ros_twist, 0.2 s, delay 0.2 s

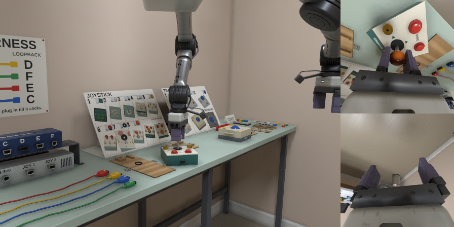R 537 87 247, 0 0 -100, 0 100 0, 94. L 43 280 96, 0 0 -100, -42 -91 0, 33. Base. Camera -45 -825 362, 5 99 -15, 100 -5 1

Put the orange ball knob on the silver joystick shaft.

right_twist: {linear: {x: 0.000, y: 0.000, z: 0.000}, angular: {x: 0.00, y: 0.00, z: 0.00}}
right_gripper: {position: 0.094}
left_twist: {linear: {x: 0.000, y: 0.000, z: 0.000}, angular: {x: -0.02, y: -0.02, z: -2.09}}
left_gripper: {position: 0.027}
cmd_vel: {linear: {x: 0.000, y: 0.000}, angular: {z: 0.00}}
